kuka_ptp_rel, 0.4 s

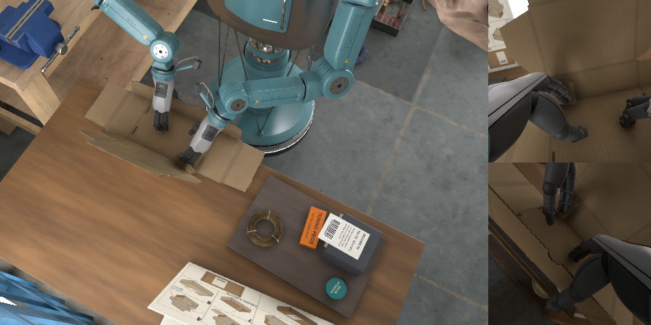R joints 79 36 -114 111 25 -59 92, 440 -122 23, -11 1 -99, 98 18 -11, 88, tips 15 -5 124, 21 98 125, 4 99 125. L joints 31 10 -47 93 5 -63 75, 515 -15 45, 3 -51 -86, -97 -23 10, 59, tips 15 -10 124, 21 -82 125, 5 -84 126. Torso joints 263. Base. Camera 952 346 1252, -35 -15 -92, -46 89 3

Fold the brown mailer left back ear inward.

R: GRIP(91.3)
R: SET_middle({middle_x -0.2, middle_y -1.2, middle_z 0.8})
L: GRIP(60.4)
L: SET_index({index_x 0.0, index_y -3.0, index_z 1.0})
